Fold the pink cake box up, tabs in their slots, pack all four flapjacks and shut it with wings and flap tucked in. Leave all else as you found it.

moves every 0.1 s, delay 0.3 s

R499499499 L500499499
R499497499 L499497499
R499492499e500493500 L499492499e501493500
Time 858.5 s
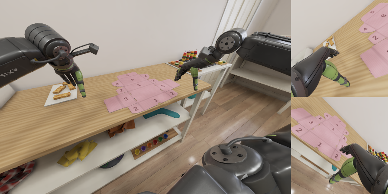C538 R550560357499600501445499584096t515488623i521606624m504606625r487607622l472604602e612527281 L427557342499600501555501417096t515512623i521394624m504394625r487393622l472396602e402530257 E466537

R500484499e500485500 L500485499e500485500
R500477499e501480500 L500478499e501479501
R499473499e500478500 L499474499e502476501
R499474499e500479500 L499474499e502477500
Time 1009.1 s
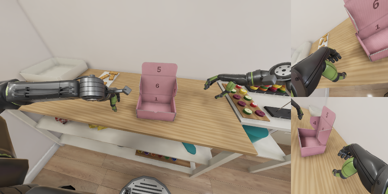C544 R588580344470595508440474576051t515514624i521580625m504580625r487580622l472583609e628559251 L456593337500600504507504400051t515486624i521420626m504420626r487420622l473418609e382546287 E508543

R506498496503495495500 L451499518499493500500
R504498497502497496500 L452498518499493500500
R503498498501499497500 L457498516500494501500
L465498514500495500500
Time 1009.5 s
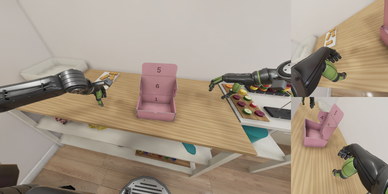C544 R593580343481597513430477567051t515514624i521580625m504580625r487580622l472583609e629559250 L435594346500600502516501401051t515487624i521420626m504420626r487420622l473418609e374549275 E508543

L473498510500496500500
L482498506
L491499503500499501500
L497499500
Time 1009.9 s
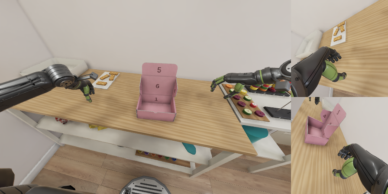C544 R594580342485598515428479566051t515514624i521580625m504580625r487580622l472583609e629558250 L417593353500600500525500403052t515487624i521420626m504420626r487420622l473418609e372550270 E508543

hold
hold
hold
hold
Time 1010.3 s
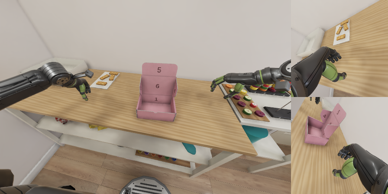C544 R594580342484598514428479566051t515514624i521580625m504580625r487580622l472583609e629558250 L414593354500600500526500403052t515487624i521420626m504420626r487420622l473418609e372550270 E508543

R500499498
L499498498
hold
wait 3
B500505496
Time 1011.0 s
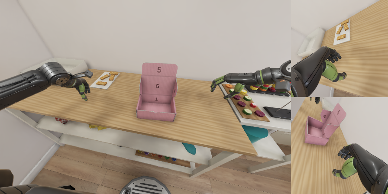C544 R594580342484598514428479566051t515514624i521580625m504580625r487580622l472583609e629558250 L414593354500600500526500403052t515487624i521420626m504420626r487420622l473418609e372550270 E508543

B500513489
B501523480
R496497499 L496501500500500499500 B502532473
B503541466
L497500500 B503548460
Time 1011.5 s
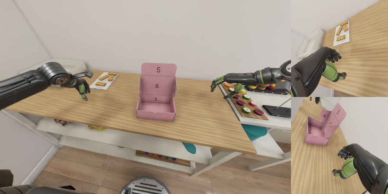C544 R594580342484598514428478566051t515514624i521580625m504580625r487580622l472583609e627558250 L413592354499600501526501403052t515487624i521420626m504420626r487420622l473418609e370550270 E508543

B504553454
B504557450
B505561448
B505563446
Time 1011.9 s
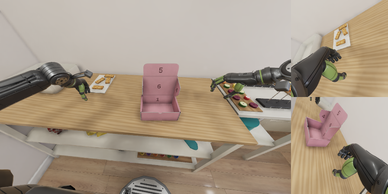C544 R594580342484598514428479566051t515514624i521580625m504580625r487580622l472583609e629558250 L414593354500600500526500403052t515487624i521420626m504420626r487420622l473418609e372551270 E508543

B505563446
B505562447
B505560449
B505556452
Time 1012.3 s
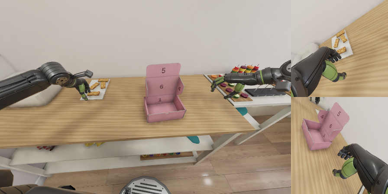C544 R594580342484598514428479566051t515514624i521580625m504580625r487580622l472583609e629558250 L414593354500600500526500403052t515487624i521420626m504420626r487420622l473418609e372550270 E508543

B504551456
B503544462
B502537468
B501528476
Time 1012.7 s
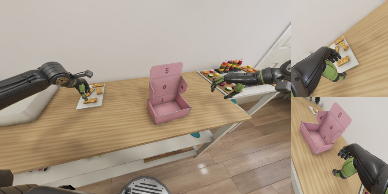C544 R594580342485598514428479566051t515514624i521580625m504580625r487580622l472583609e630558250 L414593354500600500526500403052t515487624i521420626m504420626r487420622l473418609e373550270 E508543

B501519484
B500509492
hold
hold
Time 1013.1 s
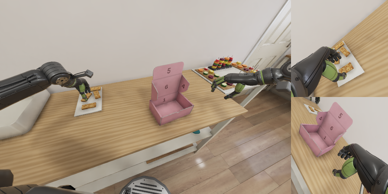C544 R595580342485598514428479566051t515514624i521580625m504580625r487580622l472583609e630558249 L415593354500600500526500403052t515487624i521420626m504420626r487420622l473418609e373550270 E508543

hold
hold
hold
hold
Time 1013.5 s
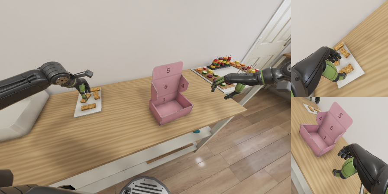C544 R594580342484598514428479566051t515514624i521580625m504580625r487580622l472583609e628558250 L414592354500600500526501403052t515487624i521420626m504420626r487420622l473418609e371550270 E508543

hold
hold
L497507499500499500500
L492516500500498500500
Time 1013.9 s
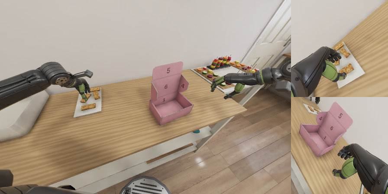C544 R594580342484598514428479566051t515514624i521580625m504580625r487580622l472583609e629558249 L414593354500600500526500403052t515487624i521420626m504420626r487420622l473418609e372550270 E508543

L488523500500498500500
L487525500500498500500
L489522500501498500500
L492516500501498500500
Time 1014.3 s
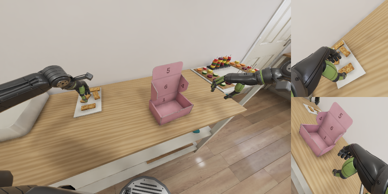C544 R594580342484598514428479566051t515514624i521580625m504580625r487580622l472583609e629558250 L411599354500600500528500404052t515487624i521420626m504420626r487420622l473418609e371552269 E508543

L496508499
L499502499
hold
hold
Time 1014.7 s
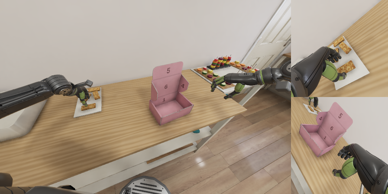C544 R594580342484598514428479566051t515514624i521580625m504580625r487580622l472583609e629558250 L408606354500600501531501405052t515487624i521420626m504420626r487420622l473418609e371553267 E508543

L500511499
L500523499
L499526499
L500521499
L500512498
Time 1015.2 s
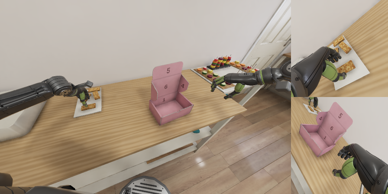C544 R594580342484598514428479566051t515514624i521580625m504580625r487580622l472583609e629558250 L408612355500600501531501405052t515487624i521420626m504420626r487420622l473418609e371554268 E508543

hold
hold
Lt500494500i500505500m500505500r500505500l500505500
hold
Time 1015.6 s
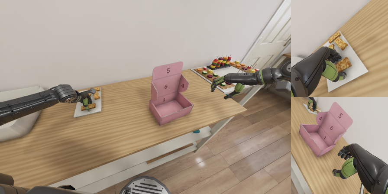C544 R594580342484598514428479566051t515514624i521580625m504580625r487580622l472583609e629558249 L408617355500600501530501405051t515487624i521420626m504420625r487420622l473418609e371555268 E508543

Li500505500m500505500r500505500l500505500
L500500499t500496500i500506500m500505500r500505500l500505500
Lt500496500i500506500m500505500r500505500l500505500
Lt500496500i500506500m500505500r500505500l500505500
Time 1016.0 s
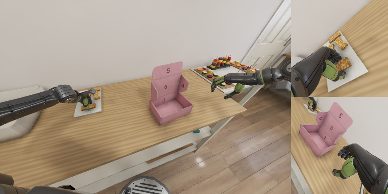C544 R594580342484598514428479566051t515514624i521580625m504580625r487580622l472583609e629558250 L407617354500600501530501405043t515482624i521423626m504425625r487424622l473422609e371555268 E508543

Lt500495500i500507500m500505500r500505500l500505500
Lt500499500i500507500m500505500r500506500l500505500
Li500507500m500500499r500506500l500505500
Lt500494499i500503499m500501499r500501500l500505500
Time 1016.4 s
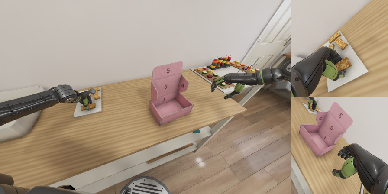C544 R594580342484598514428479566051t515514624i521580625m504580625r487580622l472583609e629558250 L407617355500600501531501405035t515479625i521429626m504430626r487430622l473428609e371555268 E508543

Lt501488498i500504498m500502499r500501499
Lt501485497i499504498r500502499
Lt500488498i499505499r500502499
Li500506499m500503500
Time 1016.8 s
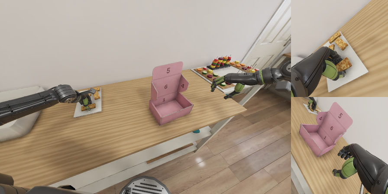C544 R594580342484598514428479566051t515514624i521580625m504580625r487580622l472583609e629558250 L407617355500600501531501405033t515480625i521432626m504432625r487433622l473434609e371555268 E508543

Lm500503499
hold
hold
L500484499
L502469499
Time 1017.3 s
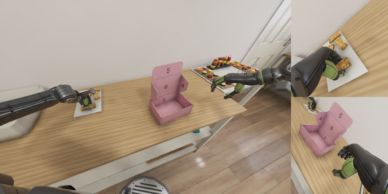C544 R594580342484598514428479566051t515514624i521580625m504580625r487580622l472583609e629558250 L407617355500600501531501405030t515478625i521432626m504433625r487434622l473435609e371555268 E508543

L513462494500499500500
L527465488500498500500
L541475483501498501500e507493514
L548488480501498501500e510493522
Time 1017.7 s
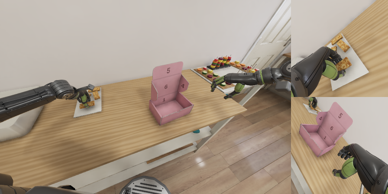C544 R594580342484598514428479566051t515514624i521580625m504580625r487580622l472583609e629558249 L410608353500600501531500405030t515478625i521432626m504433625r487434622l473435609e371554268 E508543

L550494479500497500500e513494527
L551496478500497500500e517494532
L551495478500497500500t499489498r501501500
L550495478500497500500
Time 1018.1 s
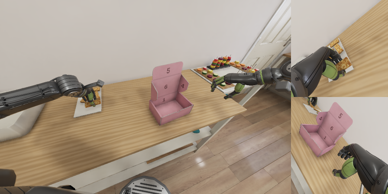C544 R594580342484598514428479566051t515514624i521580625m504580625r487580622l472583609e629558250 L431600344500600502535502407030t515478625i521432626m504433625r487434622l473435609e375551276 E508543

L550495479500497500500
L550496479501498500500
L551495478501498500500e544492541
L551495478500497500500e552481539
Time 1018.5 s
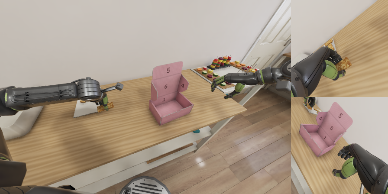C544 R594580342484598514428479566051t515514624i521580625m504580625r487580622l472583609e629558250 L450599337499600503539503408030t515478625i521432626m504432625r488433622l473435609e386549292 E508543

L551495478500497500500e559470534
L550495478500497500500e564461525
L549495478500497500500e566460517
L549495478500497500500e569460508
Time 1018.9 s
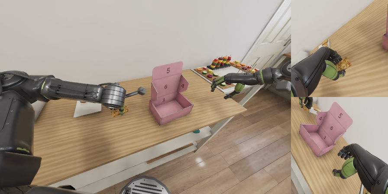C544 R594580342484598514428479566051t515514624i521580625m504580625r487580622l472583609e629558249 L472598327498600504542504410030t515478625i521432626m504432625r488433622l473435609e408542309 E508543

L550494478501497500500e569463501
L549495479501497500500e565478498
L550496483e559493497
L552496489e554501496
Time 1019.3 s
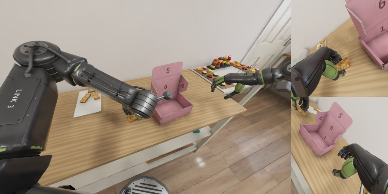C544 R594580342484598514428479566051t515514624i521580625m504580625r487580622l472583609e628558249 L494596318497600505547505412030t515478625i521432626m504432625r488433622l473435609e438524313 E508543

L552497499501501500500e547513498
L551498508501503500500e541528501
L550500516501504499500e534535502
L547500523501505499500e530526498
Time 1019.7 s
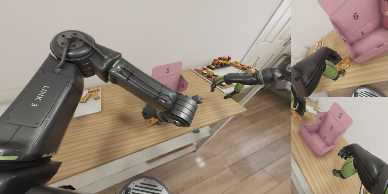C544 R594580342484598514428479566051t515514624i521580625m504580625r487580622l472583609e628558250 L516595314497600506548507412030t515478625i521432626m504432625r488433622l473435609e461525311 E508543

L540500530501505500500e526521496
L532501537501504500500e520518496
L515503545e506520501
L499504550e493521506
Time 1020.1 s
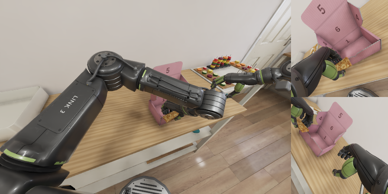C544 R594580342484598514428479566051t515514624i521580625m504580625r487580622l472583609e628558249 L537595323497600506542507410030t515478625i521432626m504432625r488433622l473435609e474536311 E508543

L491504544501501499500e492513506
L491503533e494509504
L494500518e495509503
L497499505e499505501
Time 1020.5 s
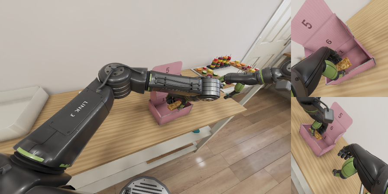C544 R594580342484598514428479566051t515514624i521580625m504580625r487580622l472583609e628558249 L540597342497600506540507409030t515478625i521432626m504432625r488433622l473435609e475543312 E508543

hold
hold
L498498500
hold
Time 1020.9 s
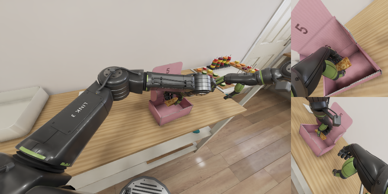C544 R594580342484598514428479566051t515514624i521580625m504580625r487580622l472583609e628558249 L539597347497600507540507409030t515478625i521432626m504432625r488433622l473435609e474545313 E508543

L498499500
L497499500
hold
hold
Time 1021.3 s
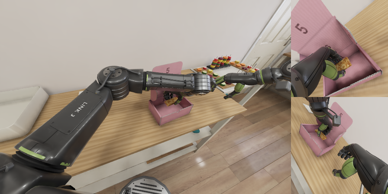C544 R594580342484598514428479566051t515514624i521580625m504580625r487580622l472583609e628558249 L539597347497600507540508409030t515478625i521432626m504432625r488433622l473435609e474545313 E508543

hold
L499510499499500499500
L499522500498500499500e502519501
L498531500497500499500e500529502
L498534500497500498500
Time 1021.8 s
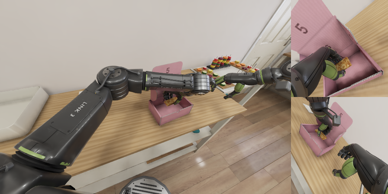C544 R594580342484598514428479566051t515514624i521580625m504580625r487580622l472583609e628558249 L538598347497600507540507409030t515478625i521432626m504432625r488433622l473435609e473546313 E508543

L498530500497500498500
L498524499
L499516499e502517498
L499511498e502517498
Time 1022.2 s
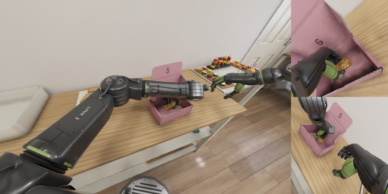C544 R594580342484598514428479566051t515514624i521580625m504580625r487580622l472583609e628558249 L538612348499600502540502408030t515478625i521432626m504432625r488433622l473435609e472557313 E508543

L499505498
hold
hold
hold
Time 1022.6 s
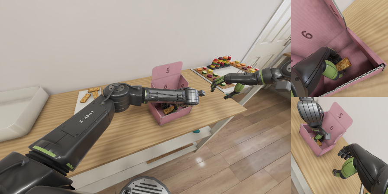C544 R594580342484598514428479566051t515514624i521580625m504580625r487580622l472583609e628558249 L538618348500600501540501408030t515478625i521432626m504432625r488433622l473435609e472563313 E508543

hold
L499499499
hold
L500499498
hold
L499499499
hold
Lt500495499i500503499m500502499r500501500
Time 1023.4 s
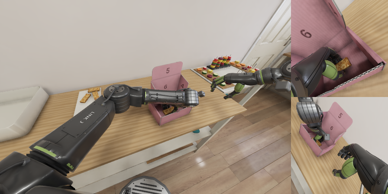C544 R594580342484598514428479566051t515514624i521580625m504580625r487580622l472583609e628558249 L539618347500600501540501408031t515478625i522432626m504432625r488433622l473435609e472563313 E508543

Lt500499500i500499500m500501500r500500501
Lt500502500i500498500m500498500r500498500l500498500
Lt500504500i500496500m500495500r500496500l500495500
Lt500507500i500491500m500491500r500490499l500487500
Li500493500m500493500l500487500
Lt500505500
hold
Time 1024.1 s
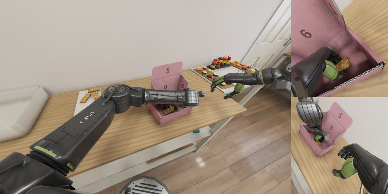C544 R594580342484598514428479566051t515514624i521580625m504580625r487580622l472583609e628558249 L538618347500600501540501408040t515482625i522427626m504427625r488428622l473429609e472563313 E508543

L499492499t500500499i499500500
L499478499501500500500t500498500
L499462498503500501500t500497500
L500451496504500502500
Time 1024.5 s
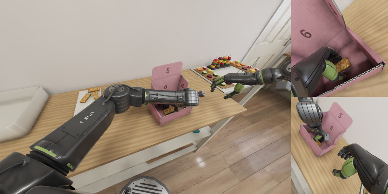C544 R594580342484598514428479566051t515514624i521580625m504580625r487580622l472583609e628558249 L539618347500600501540501408048t515486624i521423626m504423625r488422622l473421609e472562313 E508543

L502454485504500502500t500502500i500498500m500497500r500497500l500497500
L505468467e510475496
L504482454r500498500e510475495
L498490449501499500500e508477495
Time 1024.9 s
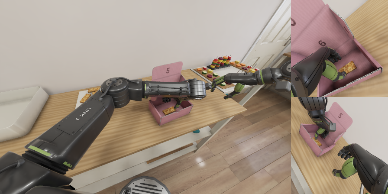C544 R594580342484598514428479566051t515514624i521580625m504580625r487580622l472583609e628558249 L539600345498600506540507409046t515484624i521422626m504422625r488422622l473420609e473554313 E508543

L485494452500498500500e497480499
L467497461499496500500e485479503
L454499471498495500500e473479506
L448499476498494500500e469482506
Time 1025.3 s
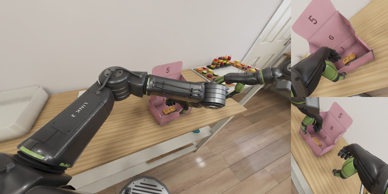C544 R594580342484598514428479566051t515514624i521580625m504580625r487580622l472583609e628558250 L538595325497600508541508409051t515486624i521421626m504420625r488420622l473418609e474543312 E508543

L447499483498494500500e465478504
L445500492499493500500e462469499
L445500502499491500500e460463494
L447500513499490500500e459465491
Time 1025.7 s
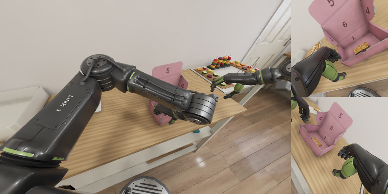C544 R594580342484598514428479566051t515514624i521580625m504580625r487580622l472583609e628558249 L518594315498600506548507412051t515486624i521421626m504420625r488420622l473418609e461534315 E508543

L449500522499490500500e458472490
L450501525499490500500e458481490
L450501526499490500500e457493492
L450500525499490500500e456501493
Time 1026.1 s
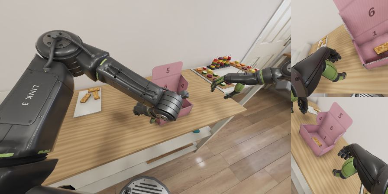C544 R594580342484598514428479566051t515514624i521580625m504580625r487580622l472583609e628558250 L496595320498600505559506420051t515486624i521421626m504420625r488420622l473418609e443520311 E508543

L451500525500490500500e457506493
L451501526500489500500e459507491
L451501526500489500500
L451500525500490500500
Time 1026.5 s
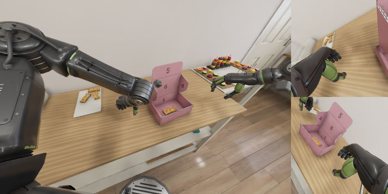C544 R594580342484598514428479566051t515514624i521580625m504580625r487580622l472583609e628558249 L475595331498600504570504429051t515486624i521421626m504420625r488420622l473418609e424519308 E508543

L451500525500490500500
L451501525500490499500
L451501525501490500500
L451501525501490500500
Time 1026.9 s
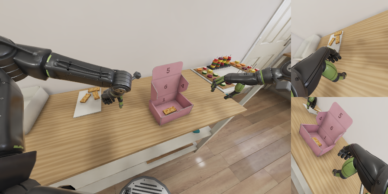C544 R594580342484598514428479566051t515514624i521580625m504580625r487580622l472583609e628558249 L454596342498600502581503441051t515486624i521421626m504420625r488420622l473418609e408523303 E508543

L452500525500490500500
L452500526500490500500
L452500526500490500500
L451501525500490500500
